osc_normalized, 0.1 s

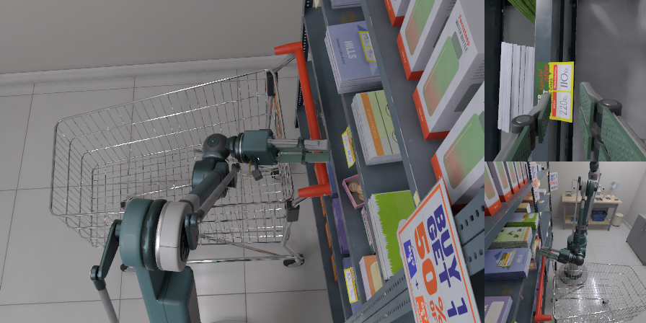R 153 -670 1153, -80 -56 20, -14 -15 -98, 38. Camera -153 -134 2381, 33 -27 -91, -73 -68 -6

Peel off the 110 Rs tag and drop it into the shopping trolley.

[-0.032, -0.017, 0.004, 0.003, -0.004, 0.017, 0.54]
